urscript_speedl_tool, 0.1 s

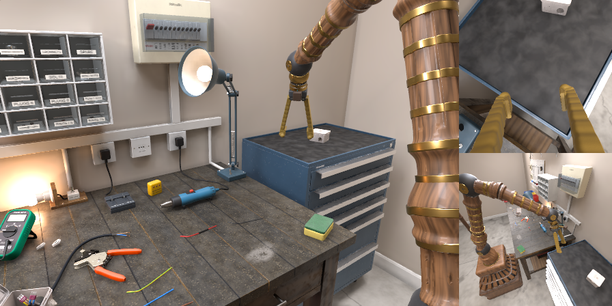R 294 334 1261, 11 93 34, 96 -1 -29, 95. Camera 1401, 0 32 95, 100 0 0

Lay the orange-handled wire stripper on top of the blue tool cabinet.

speedl(in_tool([-0.245, -0.100, -0.085, 0.17, -0.05, -0.51]), a=5)
rq_move(109)
